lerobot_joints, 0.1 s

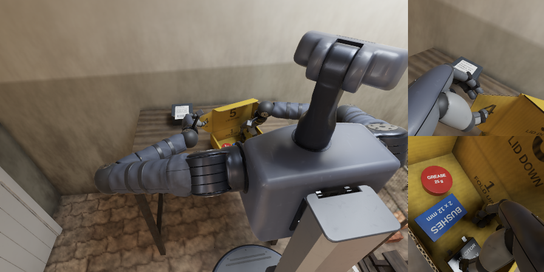R joints 63 28 -83 90 55 -64 29, 534 -55 26, -21 -14 -97, 79 56 -25, 64, tips 15 5 124, 24 83 125, 6 84 125, -10 40 66, -21 39 60. L joints 43 62 -69 123 -6 -50 144, 559 184 174, 54 -65 -53, -80 -59 -9, 24, tips 15 -27 124, 24 -66 126, 6 -67 125, -10 -40 66, -22 -39 60. Torso joints 769. Base. Camera -278 274 873, 72 -9 -69, -16 -99 -4
{"right_j1.pos": 62.9, "right_j2.pos": 27.7, "right_j3.pos": -83.5, "right_j4.pos": 89.7, "right_j5.pos": 55.4, "right_j6.pos": -63.6, "right_j7.pos": 29.5, "right_grip.pos": 67, "right_thumb_x.pos": 14.6, "right_thumb_y.pos": 4.6, "right_thumb_z.pos": 124.5, "right_index_x.pos": 23.5, "right_index_y.pos": 83.4, "right_index_z.pos": 125.3, "right_middle_x.pos": 6.1, "right_middle_y.pos": 83.9, "right_middle_z.pos": 124.9, "right_ring_x.pos": -10.1, "right_ring_y.pos": 40.2, "right_ring_z.pos": 65.7, "right_little_x.pos": -21.3, "right_little_y.pos": 38.9, "right_little_z.pos": 59.6, "left_j1.pos": 43.4, "left_j2.pos": 62.3, "left_j3.pos": -69.2, "left_j4.pos": 123.4, "left_j5.pos": -5.7, "left_j6.pos": -49.6, "left_j7.pos": 144.4, "left_grip.pos": 25, "left_thumb_x.pos": 15.0, "left_thumb_y.pos": -27.0, "left_thumb_z.pos": 124.5, "left_index_x.pos": 23.5, "left_index_y.pos": -66.3, "left_index_z.pos": 125.5, "left_middle_x.pos": 6.4, "left_middle_y.pos": -66.6, "left_middle_z.pos": 125.2, "left_ring_x.pos": -9.9, "left_ring_y.pos": -40.2, "left_ring_z.pos": 66.0, "left_little_x.pos": -21.5, "left_little_y.pos": -39.0, "left_little_z.pos": 59.6, "t1.pos": 768.5, "forward.pos": 0.0, "left.pos": 0.0, "turn_left.pos": 0.0}

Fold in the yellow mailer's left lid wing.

{"right_j1.pos": 61.6, "right_j2.pos": 27.0, "right_j3.pos": -83.9, "right_j4.pos": 87.4, "right_j5.pos": 54.9, "right_j6.pos": -62.1, "right_j7.pos": 28.7, "right_grip.pos": 52, "right_thumb_x.pos": 15.1, "right_thumb_y.pos": 13.7, "right_thumb_z.pos": 124.5, "right_index_x.pos": 23.5, "right_index_y.pos": 81.0, "right_index_z.pos": 125.2, "right_middle_x.pos": 6.1, "right_middle_y.pos": 81.2, "right_middle_z.pos": 125.0, "right_ring_x.pos": -10.0, "right_ring_y.pos": 40.2, "right_ring_z.pos": 63.9, "right_little_x.pos": -21.3, "right_little_y.pos": 38.9, "right_little_z.pos": 58.2, "left_j1.pos": 43.9, "left_j2.pos": 60.5, "left_j3.pos": -69.2, "left_j4.pos": 122.6, "left_j5.pos": -5.1, "left_j6.pos": -50.6, "left_j7.pos": 143.3, "left_grip.pos": 25, "left_thumb_x.pos": 14.9, "left_thumb_y.pos": -27.2, "left_thumb_z.pos": 124.5, "left_index_x.pos": 23.5, "left_index_y.pos": -66.7, "left_index_z.pos": 125.5, "left_middle_x.pos": 6.4, "left_middle_y.pos": -66.0, "left_middle_z.pos": 125.2, "left_ring_x.pos": -9.3, "left_ring_y.pos": -40.3, "left_ring_z.pos": 66.1, "left_little_x.pos": -21.1, "left_little_y.pos": -38.8, "left_little_z.pos": 59.8, "t1.pos": 768.1, "forward.pos": 0.0, "left.pos": 0.0, "turn_left.pos": 0.0}
